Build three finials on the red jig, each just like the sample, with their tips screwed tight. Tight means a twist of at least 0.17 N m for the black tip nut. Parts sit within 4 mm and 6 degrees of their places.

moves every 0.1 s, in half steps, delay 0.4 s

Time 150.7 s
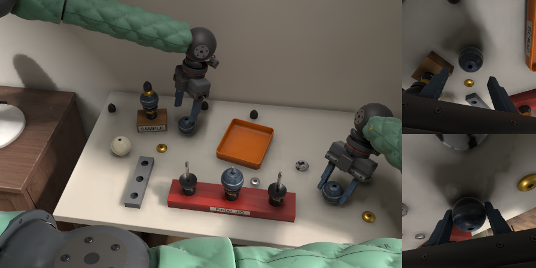C545 R580723415463587466567500426055e602629314 L486708479478597485557500418070e382605467

R438416501500492500500e500482516
R438420499500492500500
R436420501500492500500
R436420501498492500500
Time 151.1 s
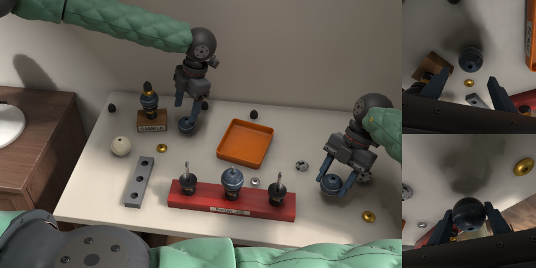C545 R578715415463587466568500426055e602627312 L486708479478597485557500418070e381605467

R434422500498492500500
R436424499500494502500
R444432499500494502500
R456448499
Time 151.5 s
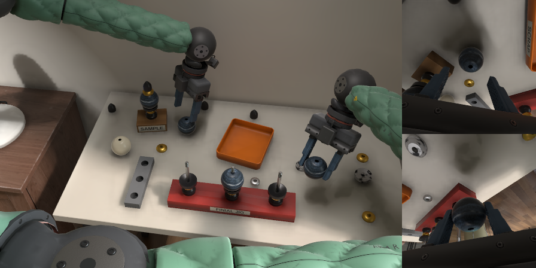C545 R564697415466587464572500431055e602622312 L486708479478597485557500418070e381605467

R473470500500496500500
R489494499
R497504497
R499504496
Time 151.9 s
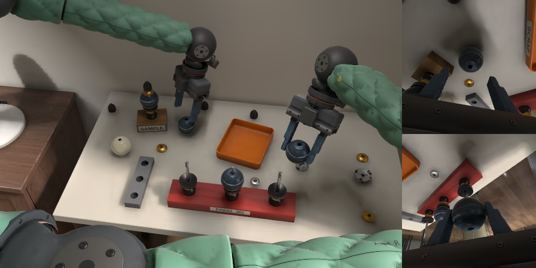C545 R553684415467587463575500434055e602620313 L486708479478597485557500418070e382605467

hold
R496498499
R496496499
Re498500517
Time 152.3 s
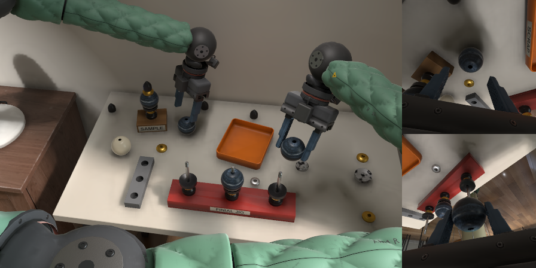C545 R550682415468587462576500436055e602620315 L486708479478597485557500418070e382605467

hold
hold
R491496488
R483496480
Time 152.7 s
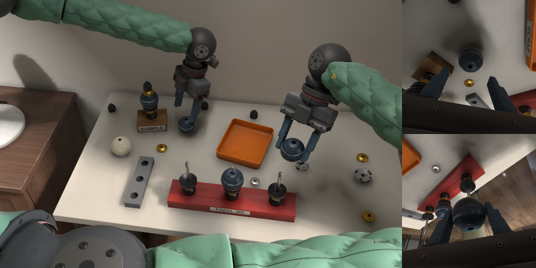C545 R550682415468587462576500436055e602620315 L486708479478597485557500418070e382605467

R475498473
R472498472
R475500473
R480500478
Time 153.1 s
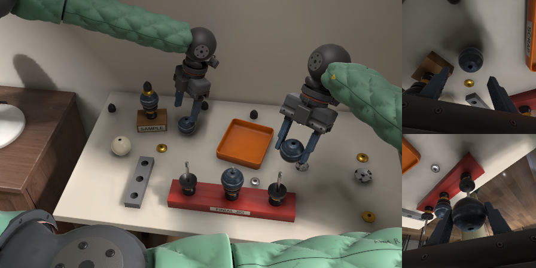C545 R549683414468587462576500435055e602619314 L486708479478597485557500418070e382605467

R486502485
R492502492
R495504497
R496504499
